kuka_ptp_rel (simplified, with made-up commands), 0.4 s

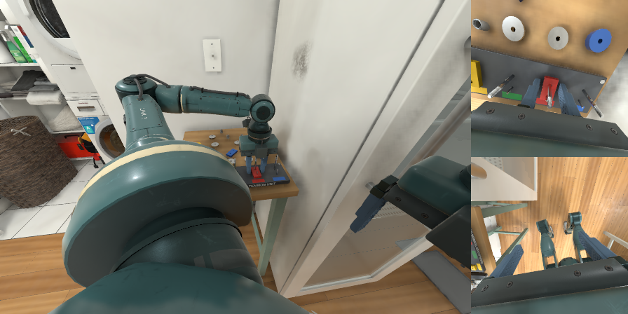R joints 111 5 -77 105 -66 98 -76, 283 56 167, 0 0 -100, 0 -100 0, 110. L joints 37 103 -38 125 99 -84 99, 303 419 30, 0 0 -100, 95 -30 0, 37. Torso joints 255. Base. Head 65 36. Camera 67 79 378, 34 73 -59, 90 -43 0

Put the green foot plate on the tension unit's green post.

L: PTP_REL {A1 2.28, A2 -0.40, A3 6.45, A4 -1.64, A5 4.43, A6 -7.80, A7 -2.90}
